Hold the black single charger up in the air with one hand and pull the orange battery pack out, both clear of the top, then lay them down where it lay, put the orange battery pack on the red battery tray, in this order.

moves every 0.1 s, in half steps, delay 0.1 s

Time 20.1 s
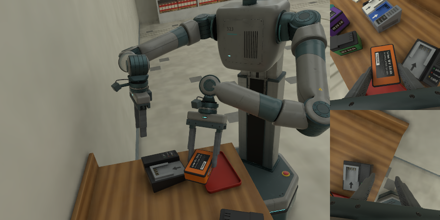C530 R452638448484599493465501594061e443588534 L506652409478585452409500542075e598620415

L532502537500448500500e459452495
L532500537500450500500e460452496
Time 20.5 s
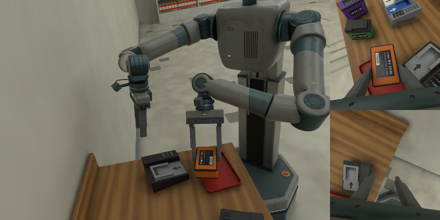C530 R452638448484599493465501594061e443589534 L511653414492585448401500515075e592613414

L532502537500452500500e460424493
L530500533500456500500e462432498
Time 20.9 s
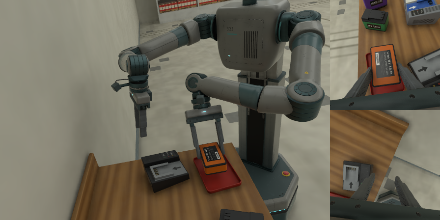C530 R452638448484599493465501594061e443588534 L516654420506585448401500488075e586602413

Le493492502
hold
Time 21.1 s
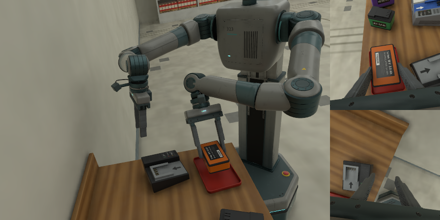C530 R452638448484599493465501594061e443589534 L517654421510585449402500482075e584600413

hold
L501496501
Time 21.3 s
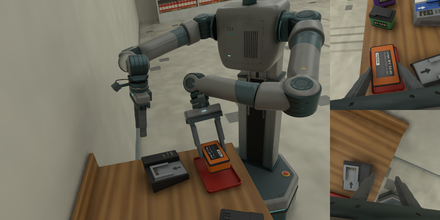C530 R452638448484599493465501594061e443588534 L517654421510586449402500480075e584599414

L501508501e497496500
L501528501497500500500e499492499
L503544500e497486497
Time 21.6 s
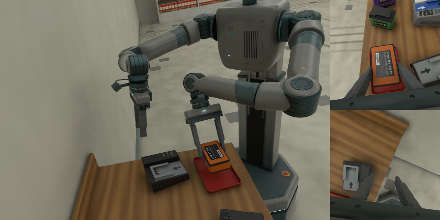C530 R452638448484599493465501594061e443588534 L517655421510586449402500480075e584599414

L503548500e493482499
L503544503e494478497
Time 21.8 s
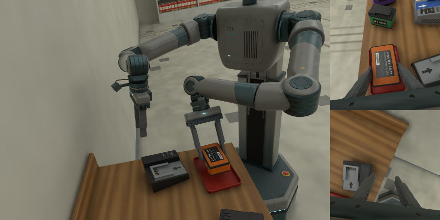C530 R452638448484599493465501594061e443588534 L517658421510585449402500480075e584599413

L503534503e492482500
L503524503e494488500
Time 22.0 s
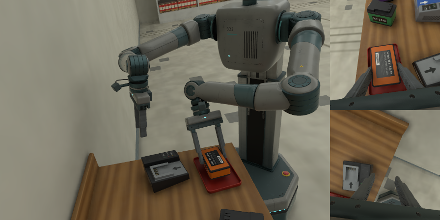C530 R452638448484599493465501594061e443589534 L517662421510585448402500481075e584597413

Le497494500
hold
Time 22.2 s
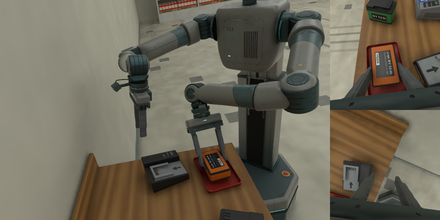C530 R452638448484599493465501594061e443588534 L517665421510585448402500480075e583596413

hold
hold
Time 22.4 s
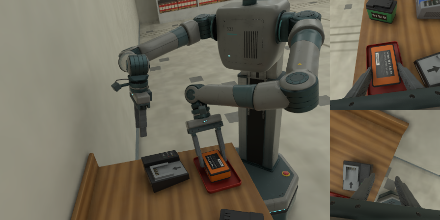C530 R452637448484599493465501594061e443589534 L517666421510585448402500480075e583595413

L501502501500500500523
hold
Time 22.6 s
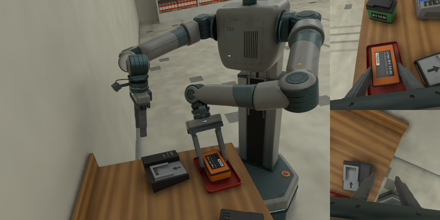C530 R452638448484599493465501594061e443589534 L517666421510585448402500480075e583595413

hold
hold
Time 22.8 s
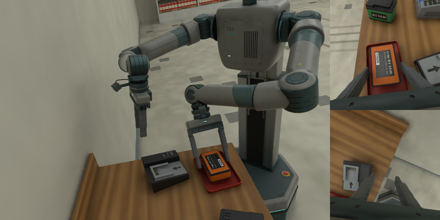C530 R452638448484599493465501594061e443589534 L517666421510585448402500480098e583595413

L502486507e496482499
L498464520e484450499
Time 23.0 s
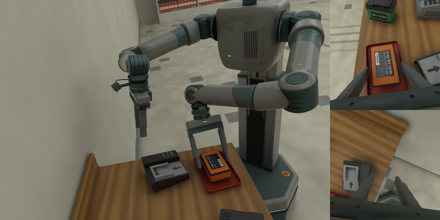C530 R452638448484599493465501594061e443589534 L517666421510585448402500480098e583595413

L495434533e470406503
Re501500499 L492410547e458368511
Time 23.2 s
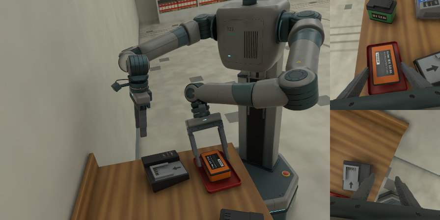C530 R452638448484599493465501594061e443589534 L517663422510585448402500481098e582593413

L491390554e456344519
L493378556500500500500e462334527
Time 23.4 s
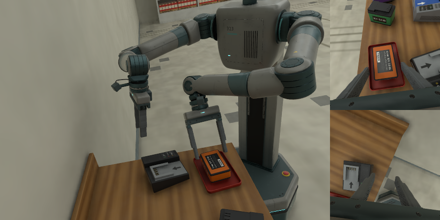C530 R452638448484599493465501594061e443588534 L516656426510585448402499481098e579584414

L494378551e468354533
L496390543e480378531
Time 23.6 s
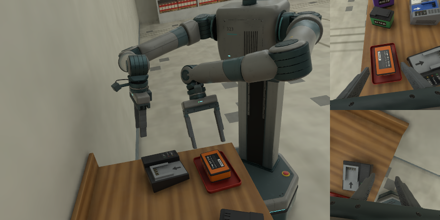C530 R452638448484599493465501594061e443588534 L515647430509585448402499481098e575571416

L497418533e488410525
L499452518
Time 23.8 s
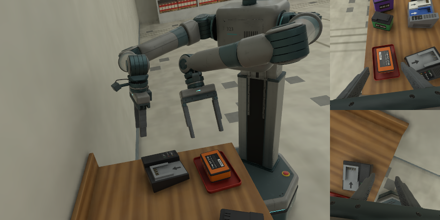C530 R452638448484599493465501594061e443588534 L515638434509585448402499481098e573559418

L500478508
hold
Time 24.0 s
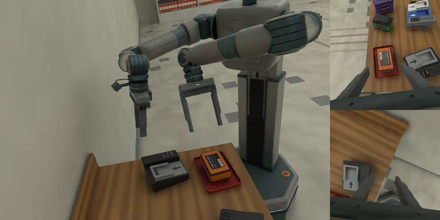C530 R452637448484599493465501594061e443588534 L515634435509585448402499481098e573553420

hold
hold
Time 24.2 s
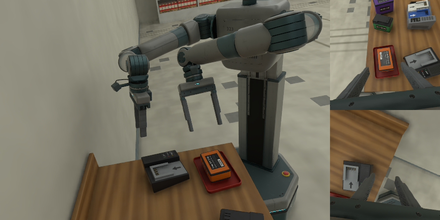C530 R452638448484599493465501594061e443588534 L515634435510585448402500481098e573552421

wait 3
L504498501
hold
hold
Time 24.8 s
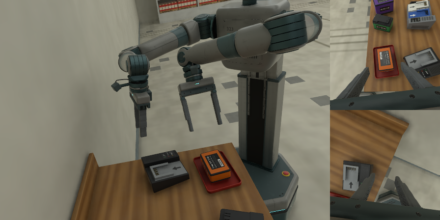C530 R452638448484599493465501594061e443588534 L515634435510585448402500481098e573552421

hold
hold
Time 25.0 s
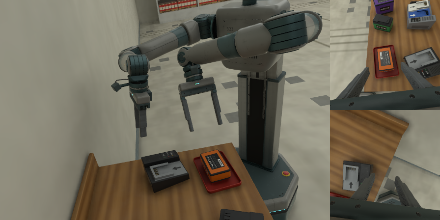C530 R452638448484599493465501594061e443588534 L515634435510585448402500481098e573552420

hold
hold
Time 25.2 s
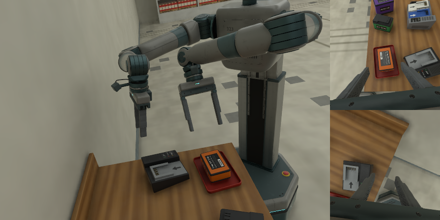C530 R452638448484599493465501594061e443588534 L515634435510585448402500481098e573552420

hold
hold
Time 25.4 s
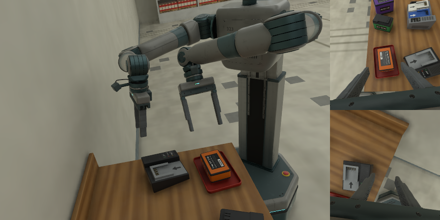C530 R452638448484599493465501594061e443588534 L515634435510585448402500481098e573552420

hold
hold
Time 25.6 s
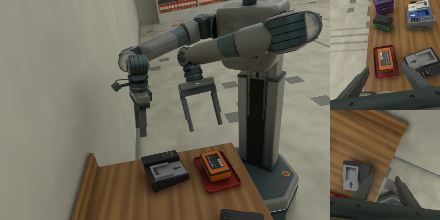C530 R452638448484599493465501594061e443588534 L515634435510585448402500481098e573552420

done
